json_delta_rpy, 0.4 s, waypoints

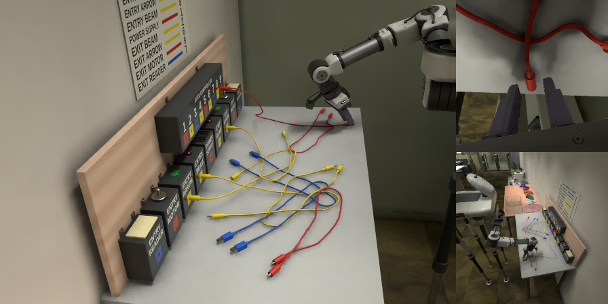R 454 -356 28, -46 -24 -86, 47 -88 0, 28. Base. Camera 516 1052 643, 24 -85 -47, -97 -23 -8

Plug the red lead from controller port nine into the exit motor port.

{"arm": {"position": {"x": -2.8, "y": -0.9, "z": -10.9}, "rotation": {"roll": 0.3, "pitch": -0.4, "yaw": 0.1}, "grip": 0.00}, "base": {"forward": 0.7, "left": 0.0, "turn_left": 0.0}}
